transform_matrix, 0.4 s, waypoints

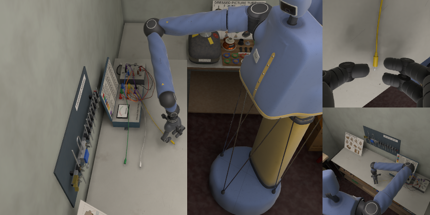R 589 -34 854, 0 0 -100, -89 -45 0, 23, tips 0 -23 158, 15 22 160, -15 22 160. Base. Camera 898 1048 2503, -14 -62 -77, -97 24 -2
matrix: 0.449 -0.893 -0.005 0.589 -0.893 -0.449 0.001 -0.034 -0.003 0.004 -1.000 0.854; gripper: 0.023; thumb: 0.000 -0.023 0.158; index: 0.015 0.022 0.160; middle: -0.015 0.022 0.160
base: 0.000 0.000 0.000

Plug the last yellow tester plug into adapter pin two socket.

matrix: 0.427 -0.904 -0.007 0.595 -0.904 -0.427 0.003 -0.044 -0.005 0.005 -1.000 0.800; gripper: 0.022
